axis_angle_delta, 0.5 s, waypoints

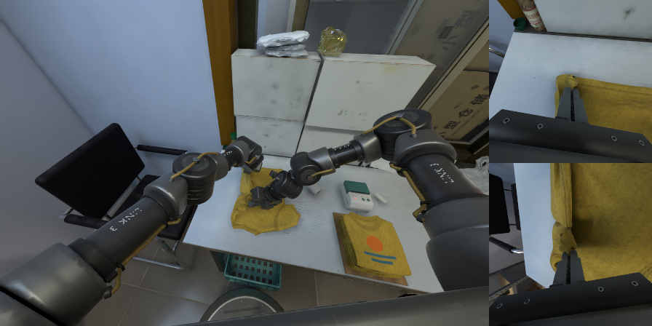R 476 -72 52, 20 49 -85, 6 -87 -49, 3. L 705 -78 32, 57 1 -82, -29 -93 -21, 3. Base. Camera 131 -7 651, 70 -7 -71, -9 -100 0

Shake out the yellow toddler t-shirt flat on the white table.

right position: 0.2 0.4 -0.7; rotation: 0.87 -0.50 -0.02 1.1; gripper: 0.1
left position: 0.0 0.0 -0.3; rotation: 1.00 -0.07 -0.02 0.6; gripper: 0.0
base: 0.0 0.0 0.0
